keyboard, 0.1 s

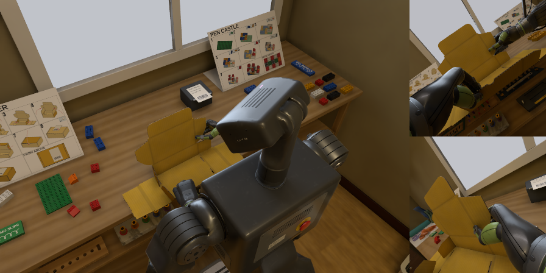R -32 981 897, -82 26 -51, -57 -22 79, 0, tips 19 50 118, 19 62 125, 5 59 123, -12 58 122, -28 60 109. L -60 1029 677, -10 85 52, 31 52 -79, 0, tips 15 -41 123, 21 -54 126, 4 -51 124, -12 -48 122, -28 -50 109. Base. Camera 1082, 0 73 68, 100 0 0

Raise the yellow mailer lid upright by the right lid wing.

R> w1 thumb -1 1 0 middle 0 -1 0 ring 0 -1 0
